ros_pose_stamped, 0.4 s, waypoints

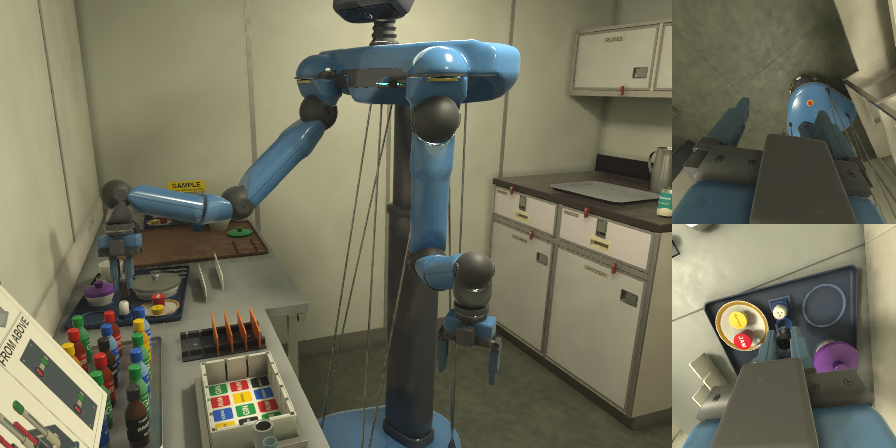R 681 -272 966, 10 15 -98, 85 -53 0, 21. L 246 453 865, 0 0 -100, 34 -94 0, 94. Base. Camera 1083 988 1445, -64 -72 -26, -75 67 -1
right_pose: {position: {x: 0.6809, y: -0.2718, z: 0.9656}, orientation: {x: -0.872, y: -0.482, z: -0.079, w: 0.042}}
right_gripper: {position: 0.0208}
left_pose: {position: {x: 0.2464, y: 0.4531, z: 0.8655}, orientation: {x: 0.985, y: 0.174, z: -0.001, w: 0.001}}
left_gripper: {position: 0.0940}
base: {forward: 0.0000, left: 0.0000, turn_left: 0.000}

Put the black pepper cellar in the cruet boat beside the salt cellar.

right_pose: {position: {x: 0.6799, y: -0.2712, z: 0.9341}, orientation: {x: -0.872, y: -0.482, z: -0.079, w: 0.042}}
right_gripper: {position: 0.0169}
left_pose: {position: {x: 0.2463, y: 0.4530, z: 0.8655}, orientation: {x: 0.985, y: 0.174, z: -0.001, w: 0.001}}
base: {forward: -0.0001, left: 0.0002, turn_left: 0.000}
